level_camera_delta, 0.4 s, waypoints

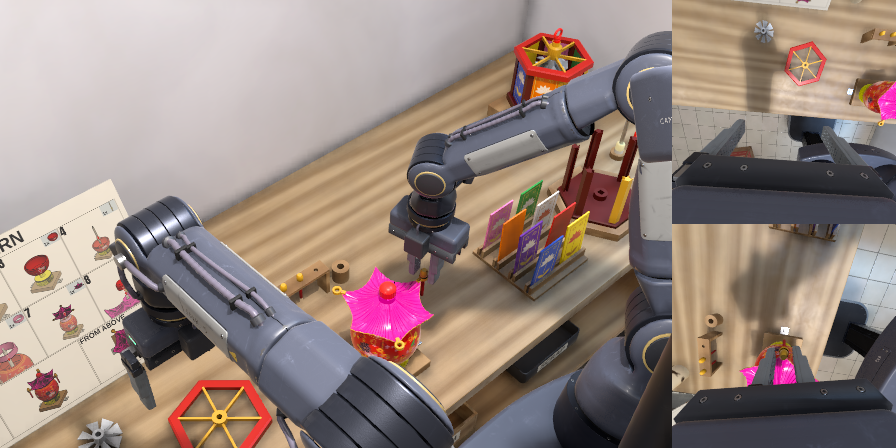R 128 984 845, 0 100 2, 82 1 -58, 24. L -178 820 554, 0 100 0, 77 0 64, 110. Base. Camera 1160, -1 72 69, 100 1 0

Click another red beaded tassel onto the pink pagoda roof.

R540451534500492500500 L522544577500500500460 B500500500
